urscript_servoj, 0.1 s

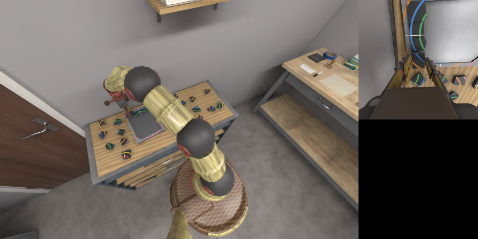R joints -22 35 26 68 -1 51 107, 680 259 71, 0 -1 -100, -100 -9 0, 39. Torso joints 274. Base. Camera 41 165 869, 46 -23 -86, -44 -90 1
servoj([-0.3822, 0.6114, 0.4561, 1.1807, -0.0124, 0.8861, 1.8705])
rq_move(180)
set_torso([0.274])
set_base([0.000, 0.000, 0.0000])

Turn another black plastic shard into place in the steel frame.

servoj([-0.3772, 0.6202, 0.4568, 1.1756, 0.0029, 0.8826, 1.8558])
rq_move(191)
set_base([0.000, 0.000, -0.0003])
